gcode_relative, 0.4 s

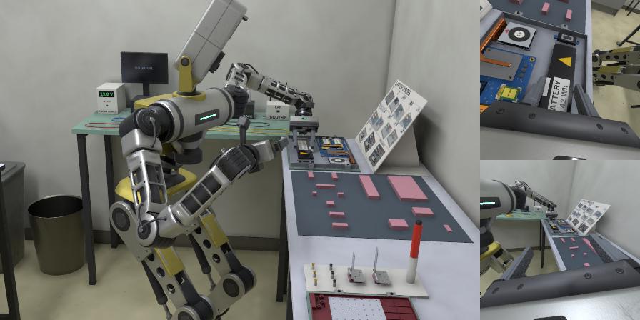R 367 -81 1008, -22 97 -8, 90 23 36, 110. L 179 517 835, 40 -64 -65, -85 -53 0, 55. Base. Camera 1055 -1197 1415, -54 78 -32, 82 57 2

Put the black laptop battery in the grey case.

T2 G91 G1 X0.7 Y0.0 Z-3.8 A0.0 B0.0 C0.0 S49.4
